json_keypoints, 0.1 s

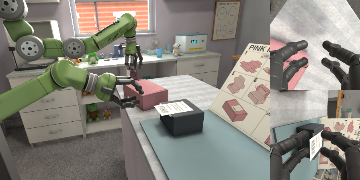R 501 -82 980, 91 7 -42, 42 3 91, 20, tips 19 -18 147, 18 18 147, -18 18 147, -18 -18 147. L 595 323 982, 12 11 -99, 74 65 16, 25, tips 19 20 147, 18 -21 146, -18 -21 147, -18 21 147. Base. Camera 375 -624 1208, 21 91 -35, 97 -24 -5
{"right": {"points": [391.9, -89.9, 1030.1, 492.1, -82.3, 961.5, 509.0, -81.1, 998.2], "thumb": [18.5, -18.1, 146.7], "index": [18.4, 18.4, 146.8], "middle": [-18.4, 18.0, 146.9], "ring": [-18.4, -18.2, 146.8]}, "left": {"points": [580.9, 310.2, 1100.1, 612.1, 337.6, 985.3, 578.5, 308.0, 978.0], "thumb": [18.6, 20.5, 146.6], "index": [18.4, -20.8, 146.4], "middle": [-18.4, -21.0, 147.0], "ring": [-18.4, 20.9, 146.8]}, "base": [0.0, 0.0, 0.000]}

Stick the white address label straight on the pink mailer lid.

{"right": {"points": [393.9, -88.9, 1029.7, 493.8, -81.4, 960.6, 511.0, -80.2, 997.8], "thumb": [18.5, -18.2, 146.7], "index": [18.4, 19.2, 147.6], "middle": [-18.4, 17.6, 146.9], "ring": [-18.4, -18.2, 146.7]}, "left": {"points": [582.9, 311.1, 1099.0, 613.9, 338.5, 984.1, 580.0, 308.7, 977.0], "index": [18.4, -20.3, 146.7], "middle": [-18.4, -20.9, 147.0], "ring": [-18.4, 20.6, 146.4]}, "base": [-18.8, 2.2, -0.058]}
